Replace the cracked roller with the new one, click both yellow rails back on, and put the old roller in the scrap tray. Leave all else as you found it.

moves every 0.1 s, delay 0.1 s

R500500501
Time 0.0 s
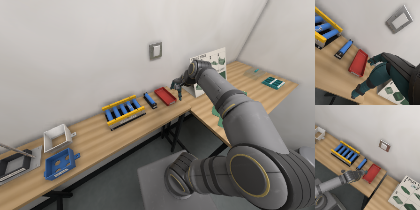C547 R526594361500600500465500594081t513490603i518589604m503590605e546550260

R492500499500499500500t500506501i500494501m500494500
R479499495500498500500t500511501i500489501m500488500
R462498490500496500500t500511501i500487501m500488500
R447497486500495500500t500512500i500489500m500488500
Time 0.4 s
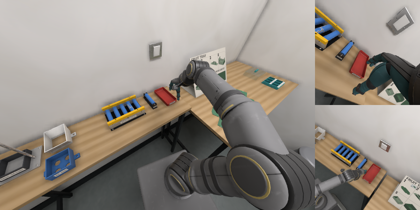C547 R523594361500600500464500593071t513498605i518580606m503581605e546551260

R437497484500494500500t500511500i500489500m500488500
R432498482500494500500t500512500i500490500m500488500
R430498482500493500500t500512500i500489500m500488500
R429497481500493501500t500507500i500496500m500496500
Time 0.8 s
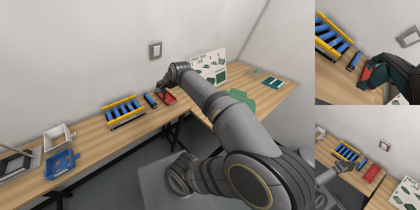C547 R504593355501600500459500591043t513511605i518567606m503567605e544550259

R429497481499493501500t501511498i500492498m500496499
R429497481499493501500t500500499i500496500m500497500
R430497481500493501500t500501500i500498500m500498500
R430497481500493501500t501515497i500490498m500494499
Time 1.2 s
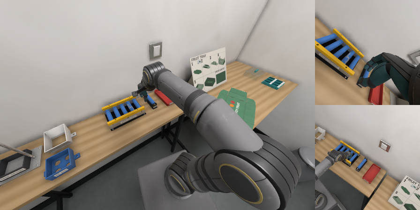C547 R481592349500600500452500588029t513519604i518559605m503561605e540549262

R436498483500494500500t500500501i500499500m500498500
R444498485500495500500t500505499i500496499m500497499
R460499490500496501500t499494501i500505501m500501500
R477499494m500501501
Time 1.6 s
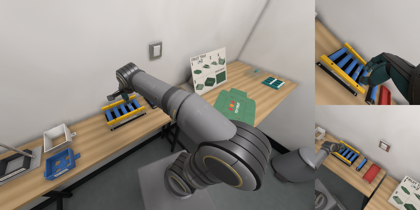C547 R461591344501600500446500584020t513524604i518555604m504558604e533547268

R491499498
hold
hold
hold
hold
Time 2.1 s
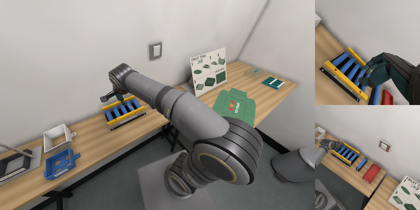C547 R457591343500600500445500584026t513520604i518559605m503559606e531547269

hold
R501500502
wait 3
R501500501
R501505501e501506502
R501514501e501514502
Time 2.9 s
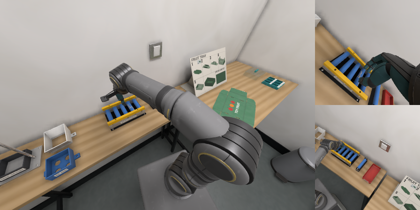C547 R457591343500600500445500584026t513520604i518559605m503559606e531547269

R501523501e501522501
R500529501e500526501
R500529501e500528500
R500525501e499528500
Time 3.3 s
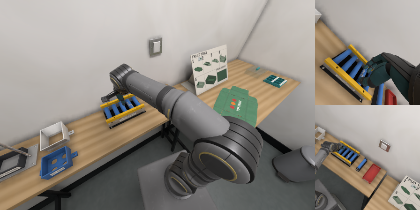C547 R456591342500600500445500583026t513520604i518559605m503559606e531545269

R501516501e500520500
hold
hold
hold
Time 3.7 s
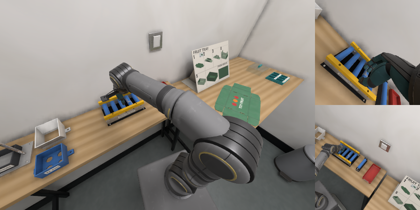C547 R455590342500600500445500583026t513520604i518559605m503559606e530547269

hold
R501511500
R501522499499500499500
R501532499
R501535500
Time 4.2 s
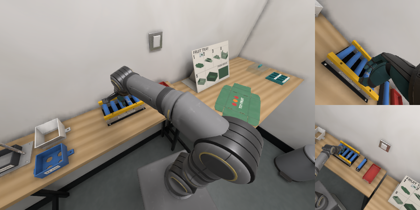C547 R455594342500600500445500583026t513520604i518559605m503559606e530547269

R501532500
R501526500
R500516500
hold
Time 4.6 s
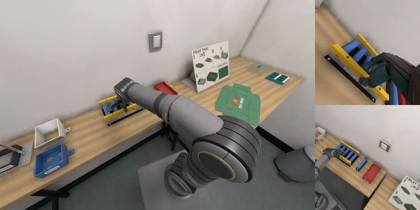C547 R455604341501600499445501583026t513520604i518559605m503559606e529547269

hold
R501501501
hold
hold
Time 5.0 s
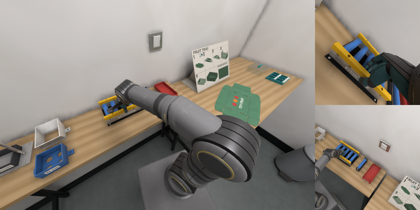C547 R455605342501600500445501583026t513520604i518559605m503559605e529547269

hold
Rt500502500i500497500m500496499
Rt500504500i500496500m500495500
Ri500496500m500495500
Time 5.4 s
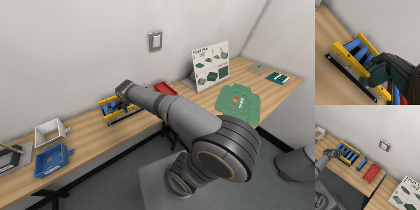C547 R455605342501600500445501583024t513521604i518558605m503557605e529547269

Rt500504500i500495500m500495500
Rt500503500i500495500m500495500
Rt500503500i500495500m500495500
Rt500503500i500495500m500501500
